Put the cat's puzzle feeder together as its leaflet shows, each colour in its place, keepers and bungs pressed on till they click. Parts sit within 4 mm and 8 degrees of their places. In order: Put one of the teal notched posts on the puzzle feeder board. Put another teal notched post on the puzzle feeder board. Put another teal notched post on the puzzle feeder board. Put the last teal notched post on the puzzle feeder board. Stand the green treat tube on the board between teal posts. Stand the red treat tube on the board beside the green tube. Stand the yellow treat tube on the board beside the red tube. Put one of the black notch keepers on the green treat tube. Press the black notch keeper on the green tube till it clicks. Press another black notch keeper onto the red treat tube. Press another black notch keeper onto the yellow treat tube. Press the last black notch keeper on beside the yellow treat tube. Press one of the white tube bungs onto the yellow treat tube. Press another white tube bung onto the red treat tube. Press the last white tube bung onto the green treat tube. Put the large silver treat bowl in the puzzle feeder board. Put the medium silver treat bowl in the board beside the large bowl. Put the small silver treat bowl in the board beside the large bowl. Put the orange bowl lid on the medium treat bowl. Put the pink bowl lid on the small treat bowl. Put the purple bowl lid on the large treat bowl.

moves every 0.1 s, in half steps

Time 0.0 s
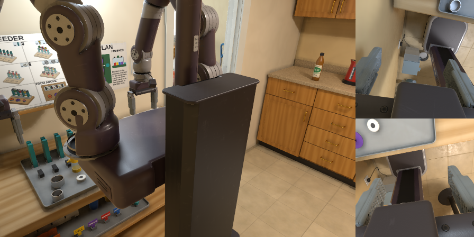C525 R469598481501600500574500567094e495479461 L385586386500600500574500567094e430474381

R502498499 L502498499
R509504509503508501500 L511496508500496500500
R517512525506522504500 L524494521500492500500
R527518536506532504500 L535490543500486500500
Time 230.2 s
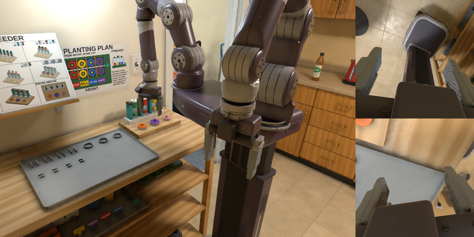C525 R471618520500600499595500470084e471491521 L532581365500600500420500560094e561473404

hold
hold
hold
hold
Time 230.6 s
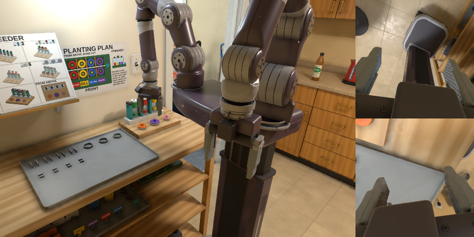C525 R471618520500600499596499470084e471491521 L532581365500600500420500560094e561473404

hold
hold
hold
hold
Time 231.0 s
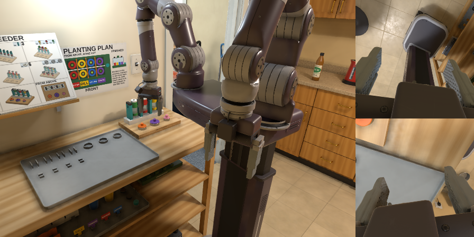C525 R471618520500600499596499470084e471491521 L532581365500600500420500560094e561473404

hold
hold
hold
hold
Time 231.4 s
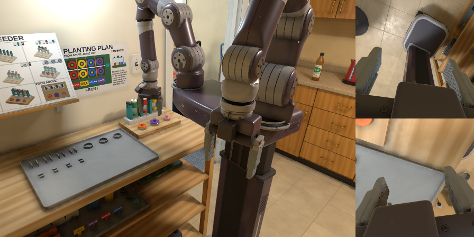C525 R471618520500600499596499470084e471491521 L532581365500600500420500560094e561473404

done
